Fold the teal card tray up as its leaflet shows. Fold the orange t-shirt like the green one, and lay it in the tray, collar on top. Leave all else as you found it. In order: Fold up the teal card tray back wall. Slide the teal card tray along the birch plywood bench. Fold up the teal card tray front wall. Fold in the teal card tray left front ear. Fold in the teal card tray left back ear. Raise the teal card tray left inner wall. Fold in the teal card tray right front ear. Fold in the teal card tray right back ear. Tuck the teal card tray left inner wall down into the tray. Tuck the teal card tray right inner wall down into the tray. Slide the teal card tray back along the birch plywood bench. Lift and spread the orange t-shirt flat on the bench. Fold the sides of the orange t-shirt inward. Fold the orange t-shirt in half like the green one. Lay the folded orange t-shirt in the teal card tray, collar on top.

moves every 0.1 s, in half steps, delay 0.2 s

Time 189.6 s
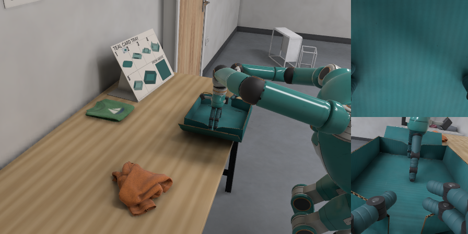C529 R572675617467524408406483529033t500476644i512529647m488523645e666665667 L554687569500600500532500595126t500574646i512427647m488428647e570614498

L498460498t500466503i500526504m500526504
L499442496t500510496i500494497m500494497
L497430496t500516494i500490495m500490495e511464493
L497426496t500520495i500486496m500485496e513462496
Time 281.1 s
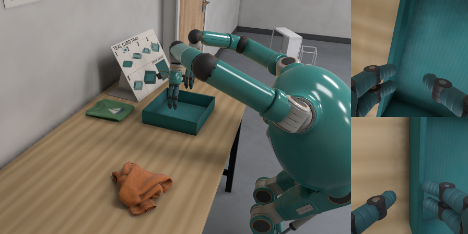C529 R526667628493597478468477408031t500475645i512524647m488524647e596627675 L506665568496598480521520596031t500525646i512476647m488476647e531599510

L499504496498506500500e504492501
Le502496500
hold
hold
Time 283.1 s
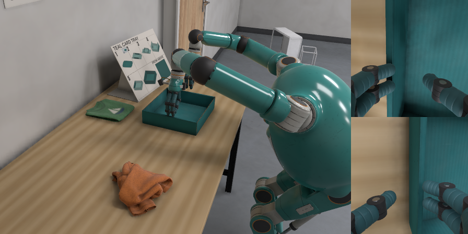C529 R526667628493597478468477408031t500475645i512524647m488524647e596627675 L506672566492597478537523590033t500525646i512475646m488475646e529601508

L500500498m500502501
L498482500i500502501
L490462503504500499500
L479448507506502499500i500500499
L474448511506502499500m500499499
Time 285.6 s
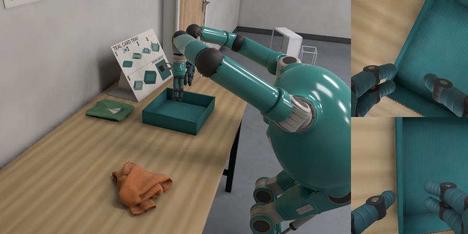C529 R524659620496599485469484406034t500474645i512525647m488525647e588623669 L510653564498599487493513599033t500526646i512476647m488475646e533592501

R492498467513498496500t500499500i500501500m500501500 L532500488504466501500i500499500
R491498464511498495500t500499500i500502500m500502500 L532500486504466501500
R491498464510498497500t500499500i500501500e472486466 L534500488504466501500
R492498469510500497500m500501500e476476467 L534500488504466501500
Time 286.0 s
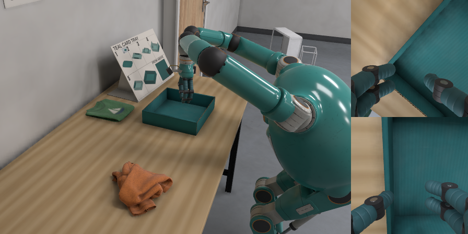C529 R522659613498600494470494405037t500472645i512527647m488527647e581622662 L517653562499599489468510594035t500527646i512475647m488475646e534589496

R496498481508500499500e487482478 L534502488504468501500e501500476
Re497492494 L534500488504468503500t500501500i500499500m500499500e499502476
R500502500 L534502486504466501500e499504476
L532500488504466501500e499506476
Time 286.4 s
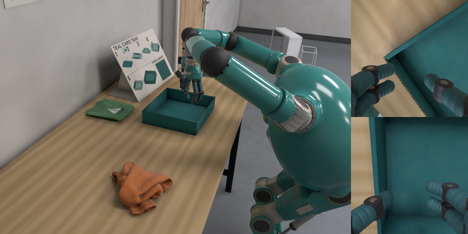C529 R521659607500600500471500404039t500471645i512528647m488528647e576618656 L525654559500600493445506584035t500527646i512474647m488474646e536587491

L532502488504466501500e501504478
L532500488504466503500e501504480
L534498488504466503500e499506480
L534500486504466501500t500501500i500499500m500499500e501504480
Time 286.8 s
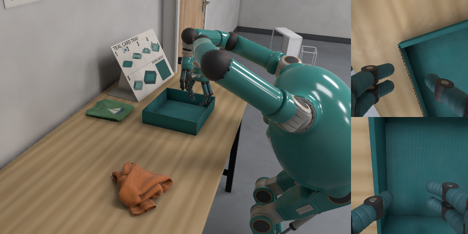C529 R521659607500600500471500404039t500471645i512528647m488528647e576618656 L532653557501600496426503567037t500528646i512474647m488474647e536588485

L534502486504466501500e500506482
L534502488504466501500e500506482
L534500488504468501500i500499500m500499500e504500484
L532500488502470500500
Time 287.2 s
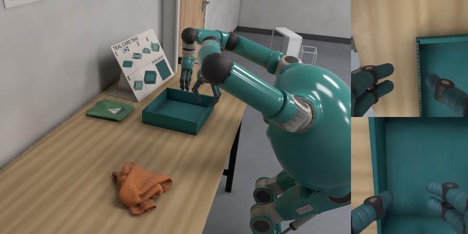C529 R521659607500600500471500404039t500471645i512528647m488528647e576618656 L539654554500600498411501546038t500528646i512473647m488473647e536589481

L519500492502480500500
hold
hold
hold
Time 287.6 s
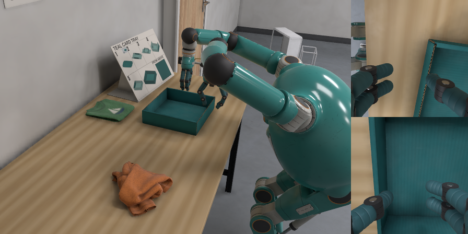C529 R521659607500600500471500404039t500471645i512528647m488528647e576618656 L545653552499600501404499529039t500529646i512472647m488472647e537589478

hold
B500501500
B500504500
B500506500
B501509500
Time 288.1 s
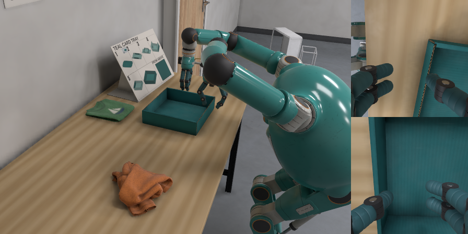C529 R521659607500600500471500404039t500471645i512528647m488528647e576618656 L544653552500600500404500529039t500529646i512472647m488472647e537589478

B501511500
B501514500
B501516500
L500500498 B502519500
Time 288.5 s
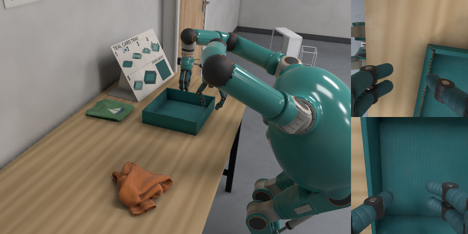C529 R520659604500600500471500404039t500471645i512528647m488528647e575618653 L543653549500600500404500529039t500529646i512472647m488472647e535589474

B502521500
B502523500
B502525500
B502527500
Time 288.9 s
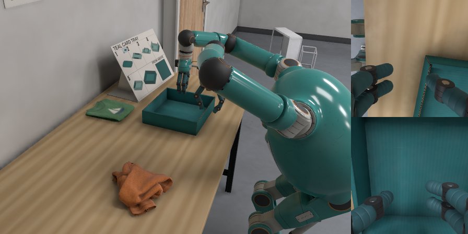C529 R517659597500600500471500404039t500471645i512528647m488528647e572618645 L540653541500600500404500529039t500529646i512472647m488472647e532589467

B502529500
B502530500
B503532500
B503534500
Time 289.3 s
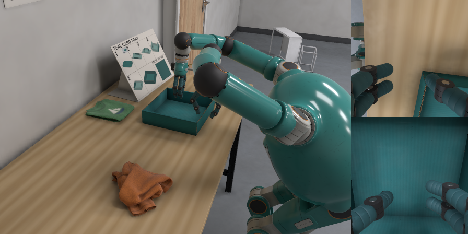C529 R512659586500600500471500404039t500471645i512528647m488528647e567618634 L536653530500600500404500529039t500529646i512472647m488472647e528589456

B503535500
B503536500
B503537500
B503538500
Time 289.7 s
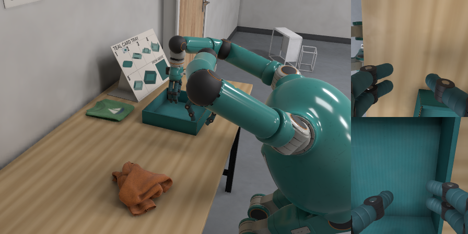C529 R507659572500600500471500404039t500471645i512528647m488528647e562618621 L530653517500600500404500529039t500529646i512472647m488472647e522589442

B503539500
B503540500
B503540500
B503540500
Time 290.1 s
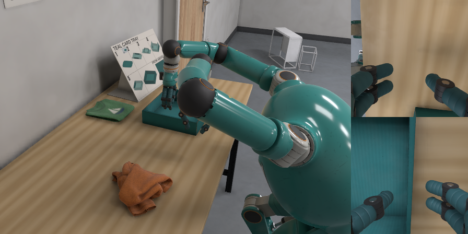C529 R501659557500600500471500404039t500471645i512528647m488528647e556618605 L524653501500600500404500529039t500529646i512472647m488472647e516589427

B503540500
B503539500
B503539500
B503539500
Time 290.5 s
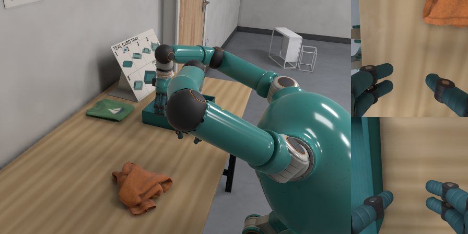C529 R494659540500600500471500404039t500471645i512528647m488528647e549618589 L518653485500600500404500529039t500529646i512472647m488472647e510589410

B503539500
B503538500
B503537500
B503536500
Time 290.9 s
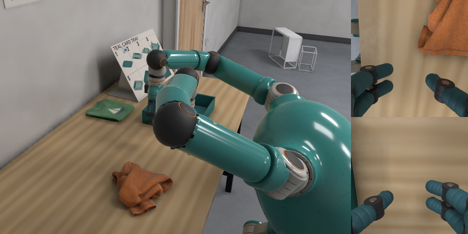C529 R488659524500600500471500404039t500471645i512528647m488528647e543618573 L511653469500600500404500529039t500529646i512472647m488472647e503589395

B503535500
B502533500
B502531500
B502530500
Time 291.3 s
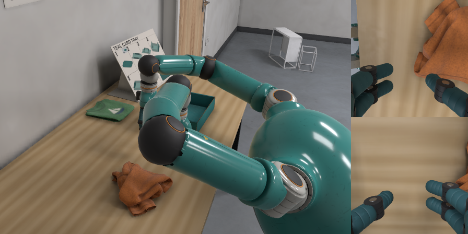C529 R482659510500600500471500404039t500471645i512528647m488528647e537618558 L505653454500600500404500529039t500529646i512472647m488472647e498589380

B502528500
B502527500
B502525500
B502522500
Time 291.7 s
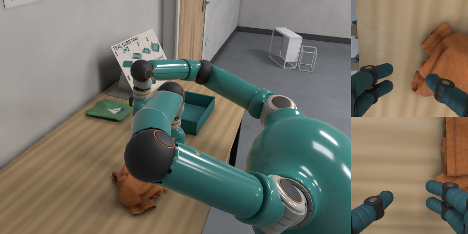C529 R477659497500600500471500404039t500471645i512528647m488528647e532618546 L500653442500600501404500529039t500529646i512472647m488472647e493589367

B502520500
B502518500
B501515500
B501513500
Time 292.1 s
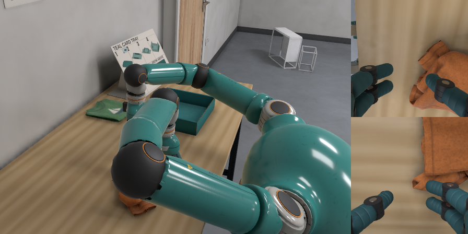C529 R473659488500600500471500404039t500471645i512528647m488528647e528618537 L497653432500600500404500529039t500529646i512472647m488472647e489589358

B501510500
B501508500
B500506500
hold
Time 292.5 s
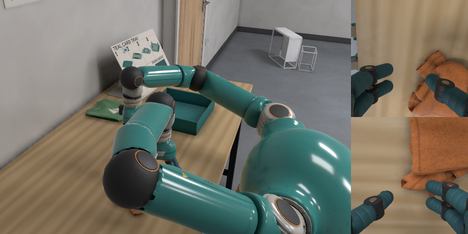C529 R471659482500600500471500404039t500471645i512528647m488528647e526618531 L494653427500600501404500529039t500529646i512472647m488472647e487589353

hold
hold
hold
hold
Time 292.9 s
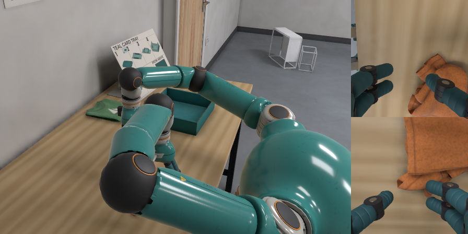C529 R471659481500600500471500404039t500471645i512528647m488528647e526618530 L494653425500600501404500529039t500529646i512472647m488472647e486589351

hold
hold
R507508511485500504500i500499500m500499500
R515516522471500508500t500506499i500495499m500495499
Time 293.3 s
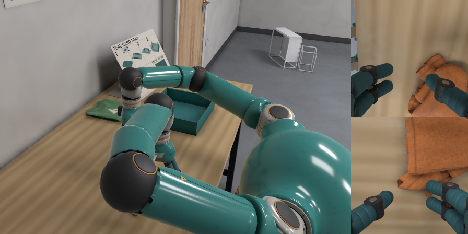C529 R471659481500600500471500404039t500471645i512528647m488528647e526618530 L494653426500600500404500529039t500529646i512472647m488472647e486589351

R519520527464500509500t500503500i500496500m500496500
R517518526462500511500t500507499i500494499m500494499
R517518524464500511500t500516495i500487497m500487497
R519520525464498509500t500502500i500499500m500499500
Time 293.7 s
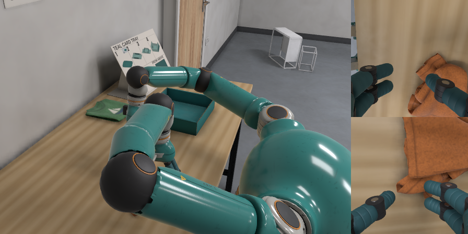C529 R473661484495598483471482406033t500475645i512525646m488525646e534623539 L494653426500600501404500529039t500529646i512472647m488472647e486589351

R519520525464498509500t500506499i500494499m500494499
R515520522464500509500t500495503i500503502m500503502
R512520516466500510500t500505499i500495499m500496499
R509522507468500510500t500497502i500502501m500502501
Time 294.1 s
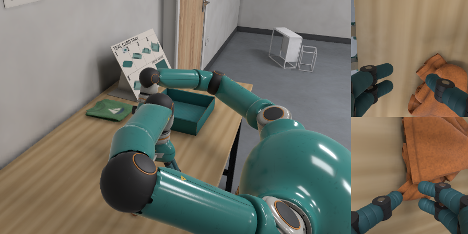C529 R477665489487590457474455414019t500482644i512519646m488519645e548630550 L494653426500600501404500529039t500529646i512472647m488472647e486589351

R505522505469500508500
R503522504469500508500m500502501e535524513
R506522503469500508500e537522513
R506522503468500510500i500500501
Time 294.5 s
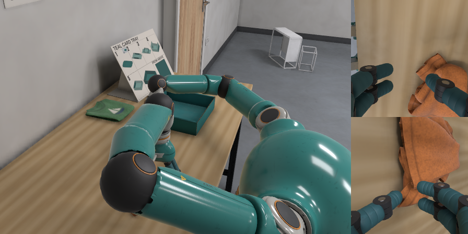C529 R479669491481575437478434428019t500482645i512518646m488518646e559637555 L494653426500600501404500529039t500529646i512472647m488472647e486589351

R506524503468500510500i500499500
R503520504471500508500i500499500
R504514503481500506500
hold
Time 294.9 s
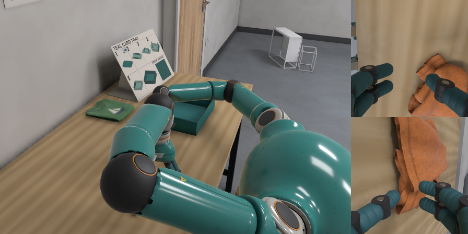C529 R480674492476557422483418445022t500480646i512519647m488519646e566643558 L494653426500600500404500529039t500529646i512472647m488472647e486589351

R500500498
hold
hold
hold
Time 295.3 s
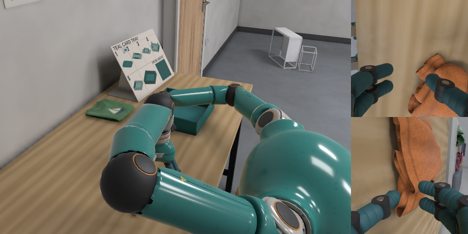C529 R480675492474550417486413452022t500480646i512519647m488519646e568646558 L494653426500600501404500529039t500529646i512472647m488472647e486589351

L507514525i500501500m500501500
L515528550t500499500
L518534561
L518532559
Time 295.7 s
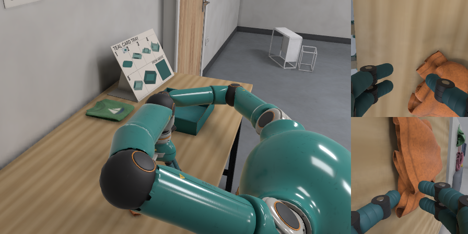C529 R480675492474550417485413452022t500480646i512519647m488519646e568646558 L495655429500600500404500529039t500529646i512472647m488472647e486589354

L518532559i500501500m500501500e495502570
L518532559t500498500e497502568
L516532559t500499500i500501500m500501500e499508566
L516532559
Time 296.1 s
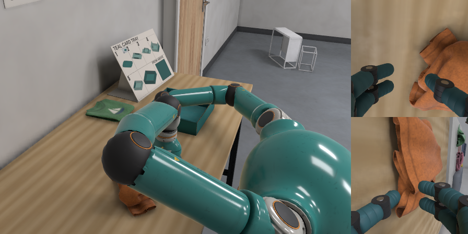C529 R480675492474550417486413452022t500480646i512519647m488519646e568646558 L499663442500600500404500529037t500528646i512473647m488473647e484590369

L519532557t500499500i500502500m500502500
L517530553
L510520534i500501500m500501500
hold
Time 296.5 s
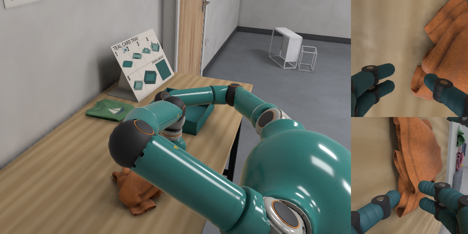C529 R480676492474550417485413452022t500480646i512519647m488519646e568646558 L503670455500600500404500529034t500526646i512475647m488475646e484592383

L500500500
hold
R500502500i500501500
R501510494503500510500
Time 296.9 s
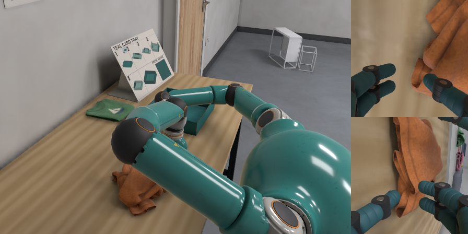C529 R480675492474550417485413452022t500480646i512519647m488519646e568646558 L504671458500600500404500529033t500526646i512475647m488475646e484594388

R500518486505498523500
R498522486505498527500
R498522486505500527500t500499500
R498522486505500527500
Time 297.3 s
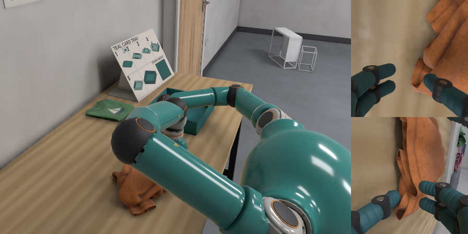C529 R480678490470549418495413450022t500480646i512519647m488519646e570647558 L504671458500600500404500529033t500526646i512475647m488475646e484594388

R498522484505500527500
R493514475502500516500
R490506466
R489506462500500500500
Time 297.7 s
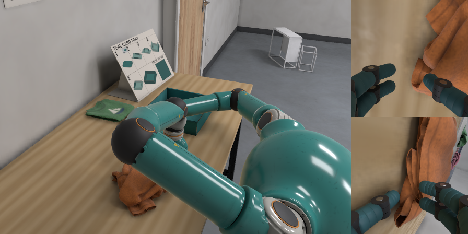C529 R479682487460545420512416447023t500479646i512520647m488519646e573651558 L504671458500600500404500529033t500526646i512475647m488475646e484594388

R491506462e477502493
R491504464e475500493
R492500469
R496500481
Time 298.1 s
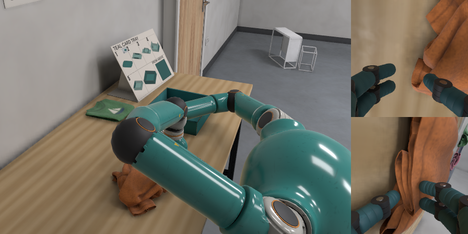C529 R477682479460545420513417446023t500479646i512519647m488519646e569652557 L504671458500600500404500529033t500526646i512475647m488475646e484594388

Rt500499499
hold
R500500500t500504500i500495500m500496500
hold
Ri500495500m500495500
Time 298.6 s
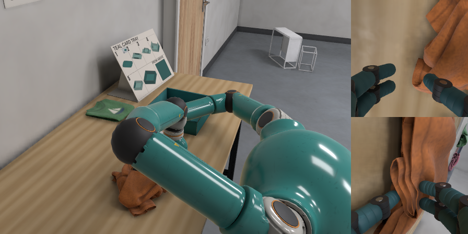C529 R476682476460545420512416447022t500480645i512519647m488519646e566653556 L504671458500600500404500529033t500526646i512475647m488475646e484594388

Rt500505500i500494500m500495500
Rt500505500i500494500m500495500
Rt500505500i500494500m500495500
Rt500505500i500494500m500495500
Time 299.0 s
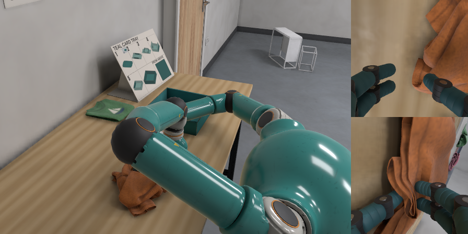C529 R476682476460545420512416447012t500484646i512513647m488514647e567653556 L504671458500600500404500529033t500526646i512475647m488475646e484594388

Rt500505500i500494500m500495500
Rt500506500i500493500m500495500
Rt500507500i500492499m500494500
Rt500502499i500491498m500493499
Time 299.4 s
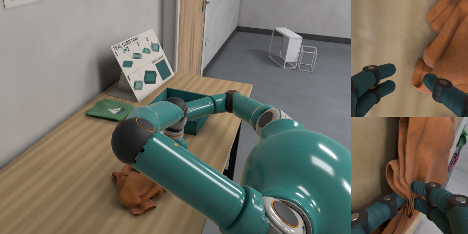C529 R476682476460545420512416447004t500488646i512509648m488510647e567653556 L504671458500600500404500529033t500526646i512475647m488475646e484594388

Rt500502498i500495498m500492499
Rt500507497i500494497m500495498
Rt500520492i500486493m500488494
Rt500531484i500477488m500480488
